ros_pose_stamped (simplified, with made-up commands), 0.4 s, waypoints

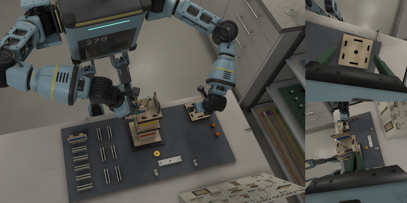R 493 -10 346, 7 56 -82, 99 -12 0, 5. L 437 354 67, -42 3 -91, 8 100 0, 110. Base. Camera 984 -207 1250, -47 25 -84, 38 92 7
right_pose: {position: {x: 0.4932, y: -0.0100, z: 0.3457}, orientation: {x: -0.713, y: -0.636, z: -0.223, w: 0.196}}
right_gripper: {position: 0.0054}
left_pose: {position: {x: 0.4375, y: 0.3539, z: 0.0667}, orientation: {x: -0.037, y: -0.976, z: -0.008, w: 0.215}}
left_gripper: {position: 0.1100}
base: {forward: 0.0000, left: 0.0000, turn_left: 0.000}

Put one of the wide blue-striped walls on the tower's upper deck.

right_pose: {position: {x: 0.4997, y: 0.0458, z: 0.3377}, orientation: {x: -0.712, y: -0.637, z: -0.222, w: 0.198}}
right_gripper: {position: 0.0000}
left_pose: {position: {x: 0.4376, y: 0.3542, z: 0.0662}, orientation: {x: -0.031, y: -0.975, z: -0.004, w: 0.219}}
base: {forward: 0.0000, left: -0.0002, turn_left: 0.000}
